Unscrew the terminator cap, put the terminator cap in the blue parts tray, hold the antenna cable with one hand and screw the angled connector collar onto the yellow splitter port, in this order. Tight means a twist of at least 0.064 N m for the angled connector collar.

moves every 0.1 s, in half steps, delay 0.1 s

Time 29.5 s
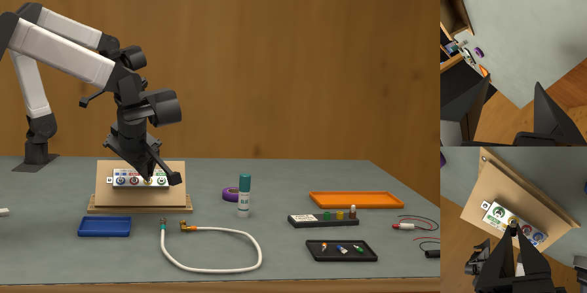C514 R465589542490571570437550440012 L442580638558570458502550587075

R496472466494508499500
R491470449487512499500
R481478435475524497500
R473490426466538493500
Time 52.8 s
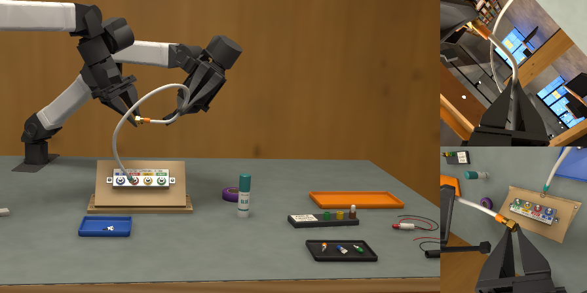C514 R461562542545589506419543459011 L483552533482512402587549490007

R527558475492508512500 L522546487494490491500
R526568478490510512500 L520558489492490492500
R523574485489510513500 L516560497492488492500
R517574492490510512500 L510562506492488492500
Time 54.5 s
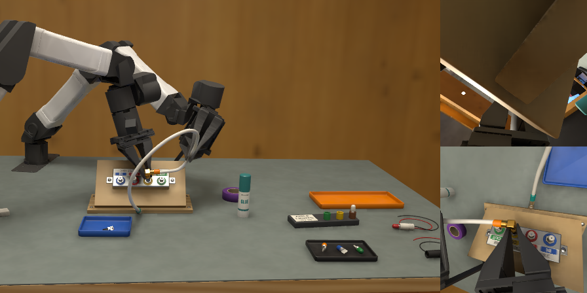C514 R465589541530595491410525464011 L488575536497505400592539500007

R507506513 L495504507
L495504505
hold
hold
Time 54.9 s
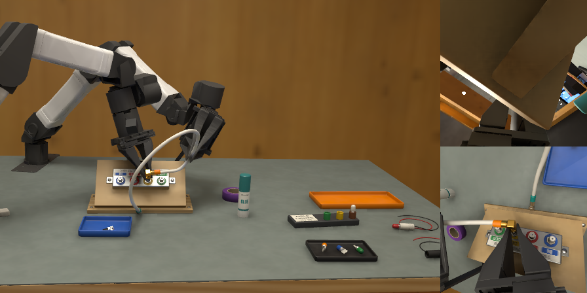C514 R466590542530595491410525464011 L488576537497505400592538499007

hold
R503500505502500498500
hold
R504502507 L493508506
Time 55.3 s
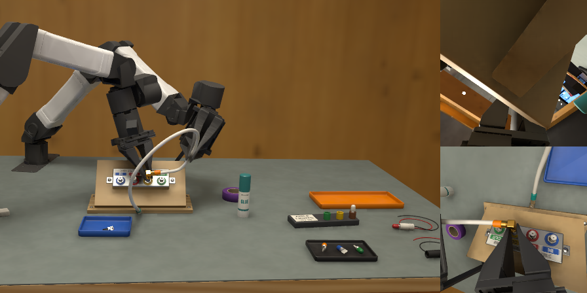C514 R465590542530595491410526464011 L488576537497505400592538499007

R504504509503500497500 L494510510
R505504511 L494510510
R503506512 L494510510
R503504512 L492510510
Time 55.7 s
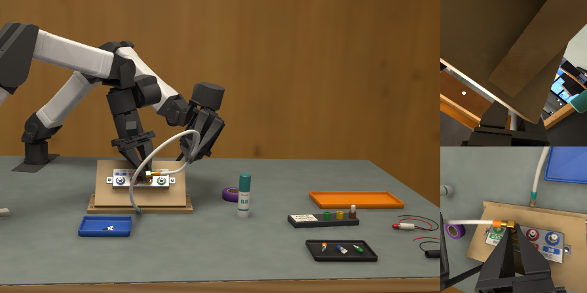C514 R465591543531595492410526464011 L488577538497505400592539500007

R503504512 L492508510
hold
hold
hold
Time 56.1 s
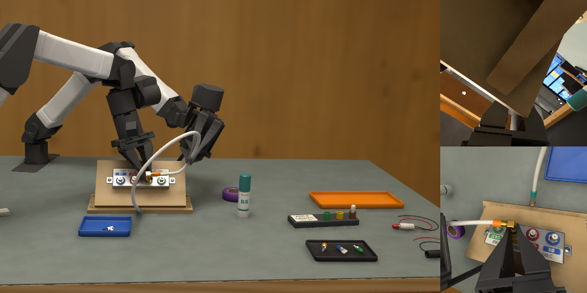C514 R465591543531595491410526464011 L488578540498505400593538500007

R505506511503510505500
R505506511501518514500 L490506502
R505504511504524520500
R505504511506524517511
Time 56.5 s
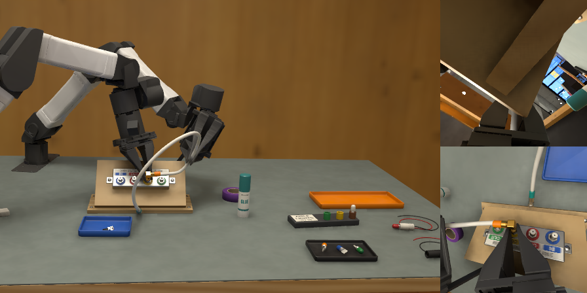C514 R465591543524596487407519469011 L488578540498505400593538500007

R505506513507518511500
R503506512
L492504502
R505504511508498498500
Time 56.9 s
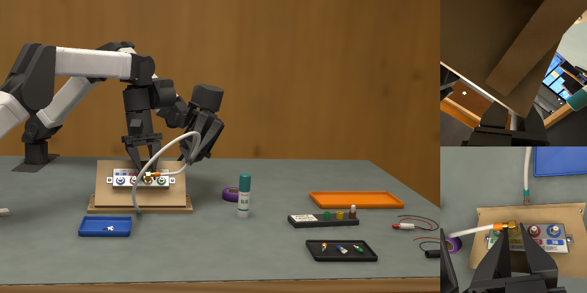C514 R465591543516598485403512478022 L488578540498505400593538500007

R505502511517484492500
R502500510529468483500
R498496509536458480500
R495492505536456478500
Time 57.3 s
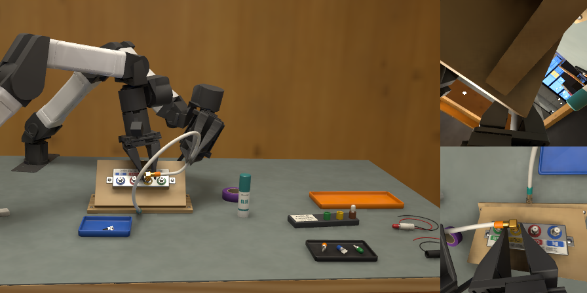C514 R466591544525597503410524465022 L488578540498505400593538500007

R495494503530454477500
R496498501525452476500
R496500501523450474500
R496500499519452475500
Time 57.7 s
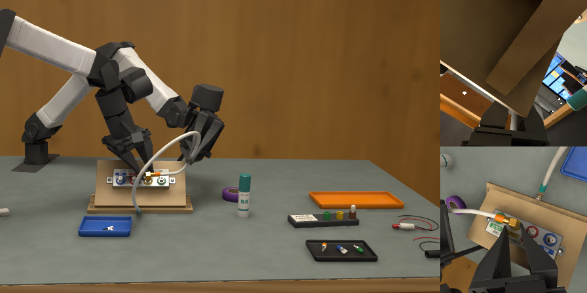C514 R465590544534591526425542449022 L488578540498505400593538500007

R496500499513468483500
R498500500506484490500
hold
R500500500
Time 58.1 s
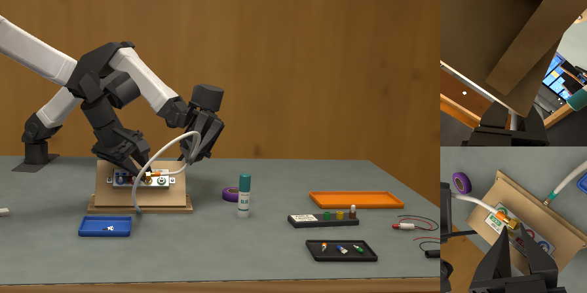C514 R465590544537584539441554440022 L488578540498505400593538500007

R500500498500500502496
R500500498
R502502498502500502496
R502502498502498500496
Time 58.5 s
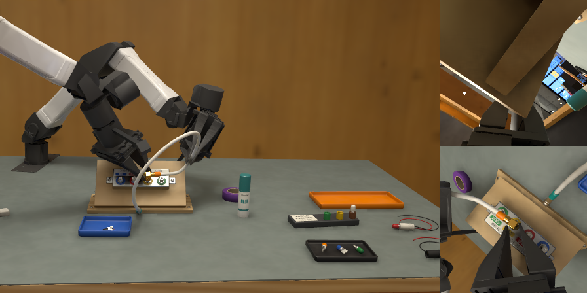C514 R465590544536584540441553440016 L488578540498505400593538500007

R500502498500502502496
R500500502497516515496
R503498503495532532497
R503498503493542541500
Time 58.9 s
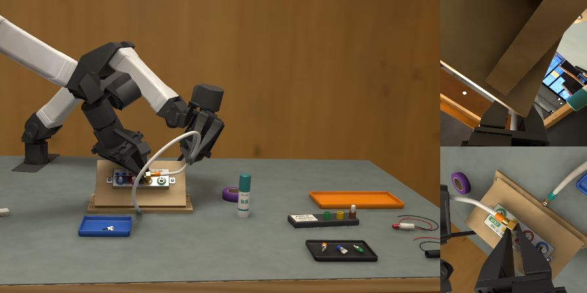C514 R465591544533587537434549443012 L488578540498505400593538500007

R503498503493546543497
R503498505493546543500
R501500506495546542500
R502500508496544544500
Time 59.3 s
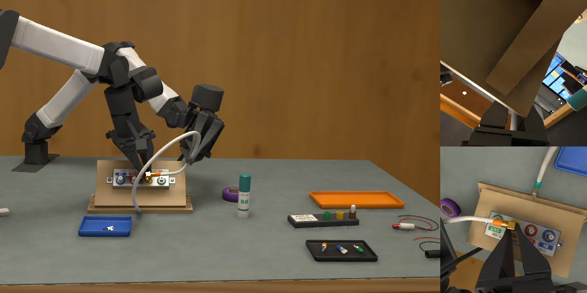C514 R465590544515596524409523465012 L488578540498505400593538500007

R502500508497542542500
R502500508500528529500
hold
hold
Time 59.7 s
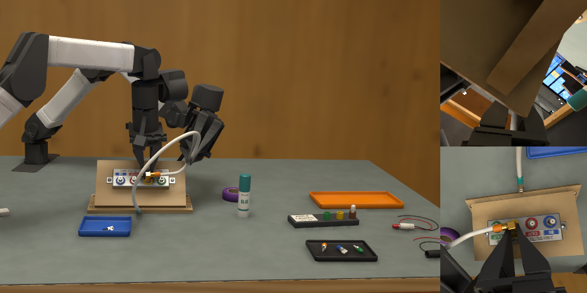C514 R465590544498598519401501487012 L488578540498505400593538500007

hold
R503502505502500500510
hold
R501502506
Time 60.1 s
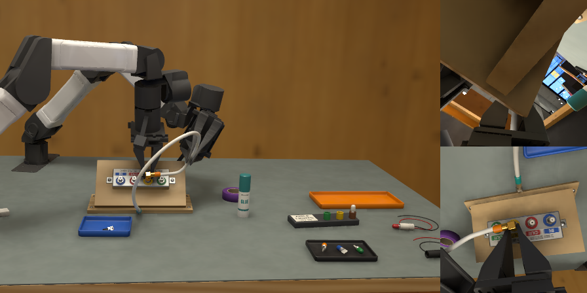C514 R465590544498598519401500487022 L488578540498505400593538500007

hold
R501502504504490489500
R500502502507468468500
R502500500509450451500
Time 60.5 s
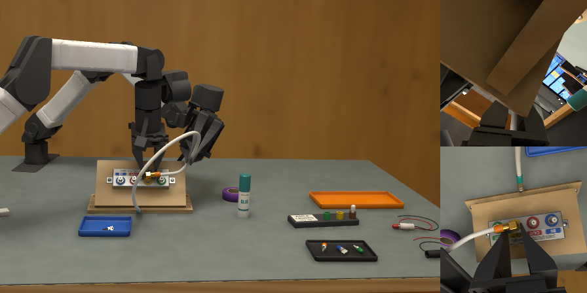C514 R465591545501598520402505483022 L488578540498505400593538500007

R500500498509440441500
R499500494507438439500
R496502493507440441500
R496502493506452454496
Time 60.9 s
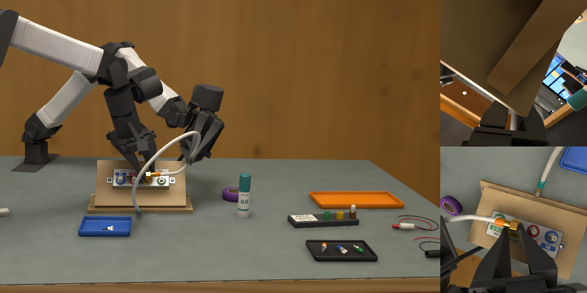C514 R465591544528590533424541450022 L488578540498505400593538500007

R497500497502472473500
R500498498500490490496
R500500498500498498496
R500500498500500500496
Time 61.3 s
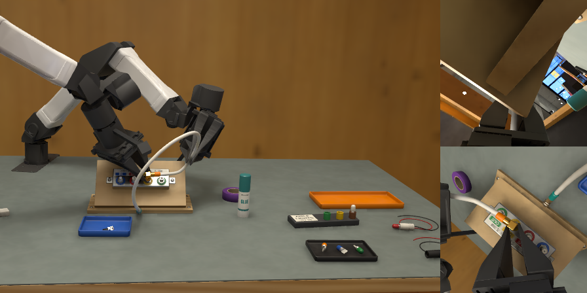C514 R465591544536585540441553440014 L488578540498505400593538500007

R500500500500500500496
hold
hold
R502498502499514513497
R501498504494540538500
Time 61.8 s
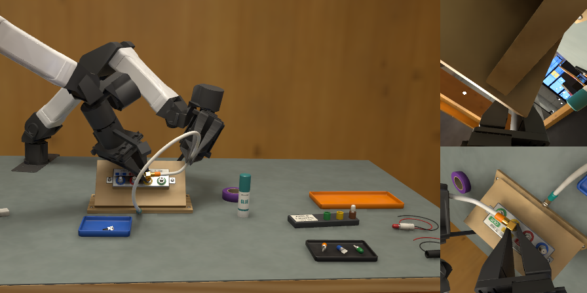C514 R465591544534586538438551441012 L488578540498505400593538500007

R503496503493562559500
R503496503491572568500
R501498506491564561500
R503498505495552550500
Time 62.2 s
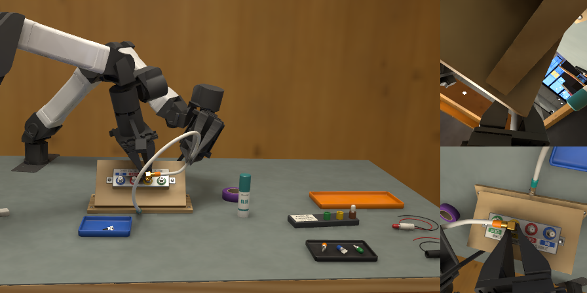C514 R465590544509597522405515473012 L488578540498505400593538500007

R503498505497534533510
R503500505502516516500
hold
R501500504
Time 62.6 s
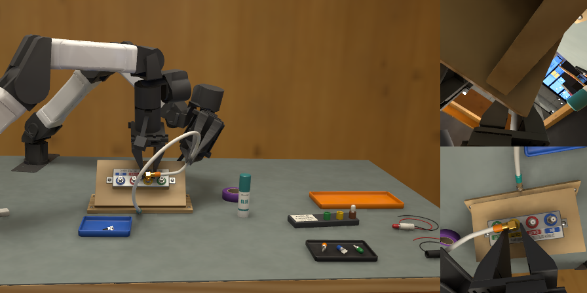C514 R465590544498598521401500487022 L488578540498505400593538500007

R501500504501490487500
R502502502505468466500
R502500500507450449500
R500500498507440441500
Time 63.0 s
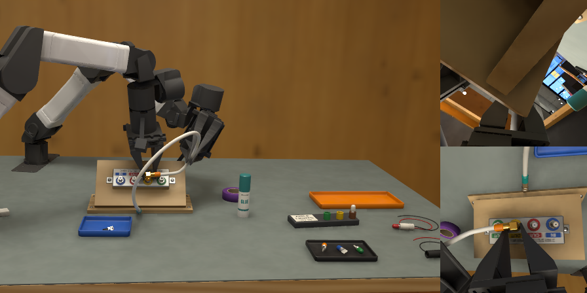C514 R465590545511596524406518471022 L488578540498505400593538500007

R499502494507438441500
R496502493507438441500
R497502495506452454496
R497500495502474473500
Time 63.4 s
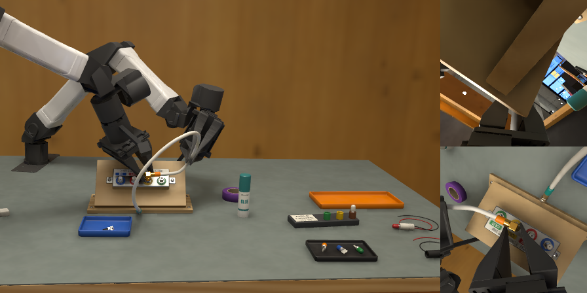C514 R465591544534586538436551442018 L488578540498505400593538500007

R497500497500490490496
R498500498500498498500
R500500500500500500496
hold
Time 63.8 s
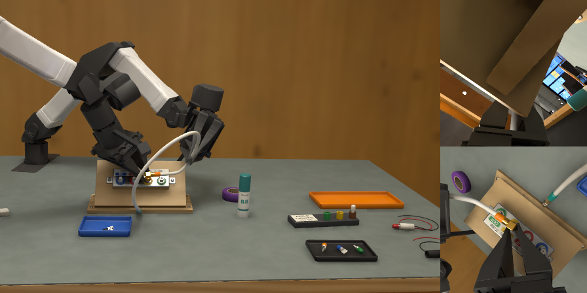C514 R465591544536585540441553440012 L488578540498505400593538500007

hold
hold
R502498500499514513497
R502498502494540538500
R503498503491562559500
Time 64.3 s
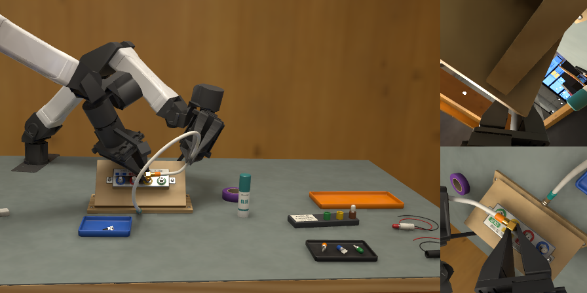C514 R465591544530589535430546445012 L488578540498505400593538500007

R503498503489572568500
R503498505491566561500
R503498505495552550500
R503500505499534533500
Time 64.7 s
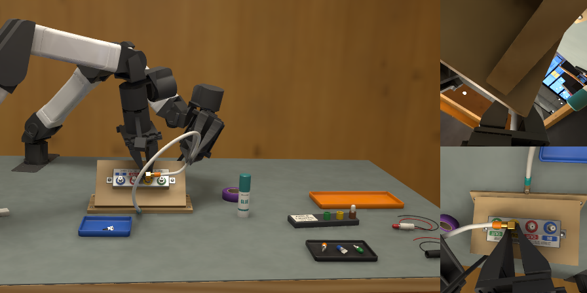C514 R465590544503598521402507480012 L488578540497505400593538500007

R503500505500518516500
hold
hold
hold
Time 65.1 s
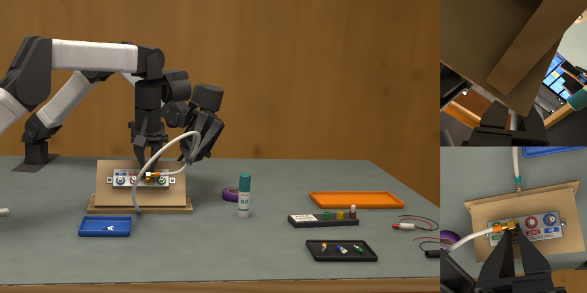C514 R465590544497598519401500488012 L488578540497505400593538500007

R503502505504500499510
hold
hold
hold
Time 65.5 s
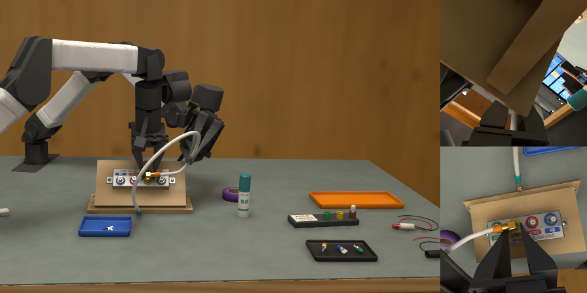C514 R465590544498598520401500488022 L488578540497505400593538500007

R502500502503488487500
R502500502505466466500
R502500500507450449500
R500500500507440441500
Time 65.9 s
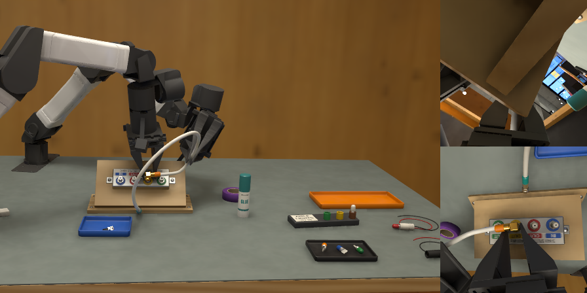C514 R465590545511596524406518471022 L488578540497505400593538500007

R499502496507440441500
R496502493507440441500
R496502493506450452496
R495500497502472473500
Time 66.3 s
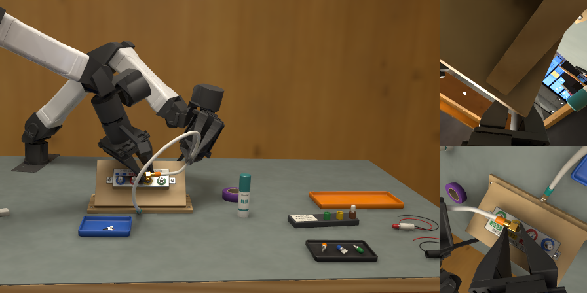C514 R465591544534586538436551442022 L488578540497505400593538500007

R498500498500490490500
R500500498500498498496
hold
R500500500500500500496
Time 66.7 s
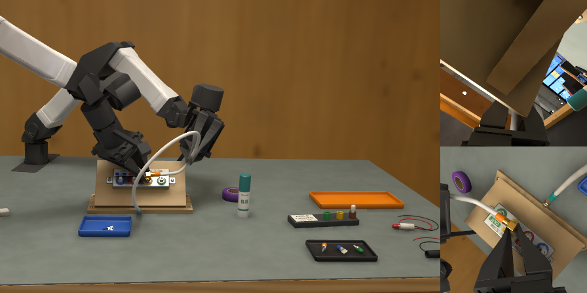C514 R465591544536585539441553440012 L488578540497505400593538500007

hold
R500498500500500500497
R502498502499514515500
R503498503496540538500
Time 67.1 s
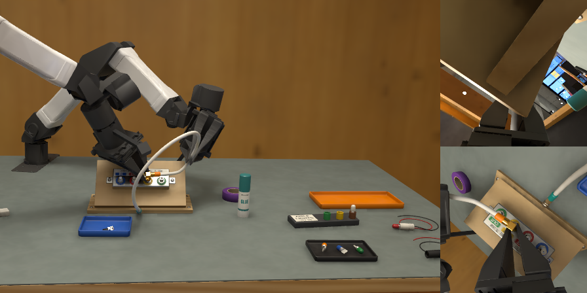C514 R465591544534586538437551441012 L488578540497505400593538500007

R503498503493560559500
R503496503491572568500
R501496506492566563500
R501498506495552550500
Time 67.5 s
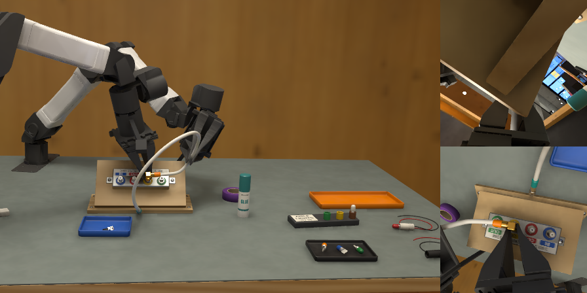C514 R465591544509597522405515473012 L488578540497505400593538500007

R501498506499534533510
R503500505502518516500
hold
hold
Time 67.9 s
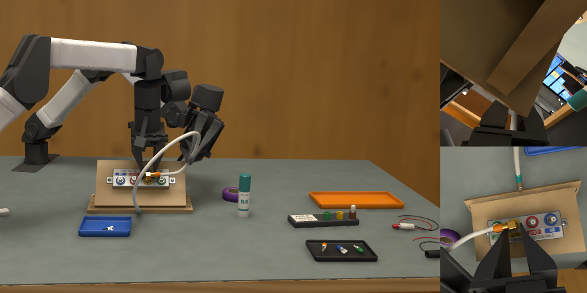C514 R465590544498598521401501488022 L488578540497505400593538499007

R500500502502488489500
R500500502503466469500
R500500500505450450500
R498500498507442441500
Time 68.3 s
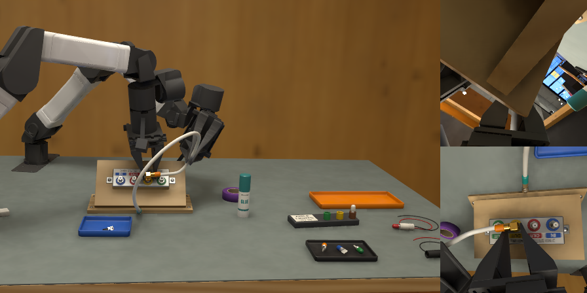C514 R465590545515596525409523467022 L488578540497505400593538499007

R497502495509440441500
R497502495509438439500
R497502495506450452496
R497500495502472471500
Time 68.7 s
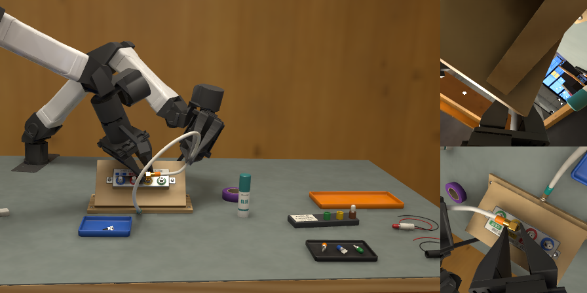C514 R465591544534586538436551443018 L488578540497505400593538499007

R498500498500490490496
hold
R502500498500500500496
hold
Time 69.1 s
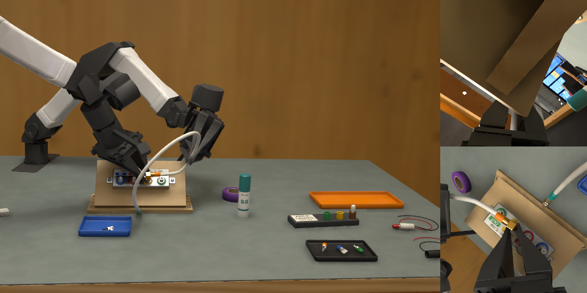C514 R465591544536584540441553440012 L488578540497505400593538499007

hold
R500498500
R500498502499514513497
R501498504494538538500
R503498503491562559500
R505498503491572570500
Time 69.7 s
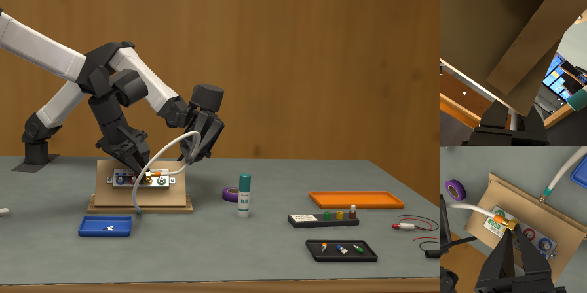C514 R465591544524592530420537453012 L488578540497505400593538499007

R503498503492566563500
R503498505495552550500
R503500505497534533510
R503500503500518516500
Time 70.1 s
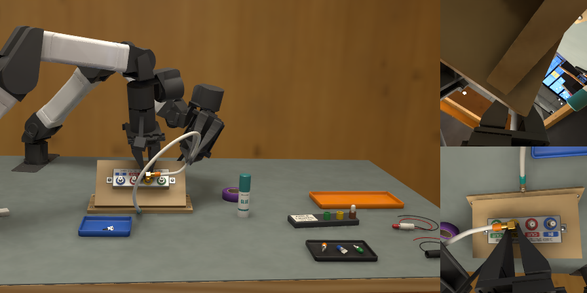C514 R465590544500598521401503485022 L488578540497505400593538500007

hold
hold
R501502504504488489500
R501502504505466468500
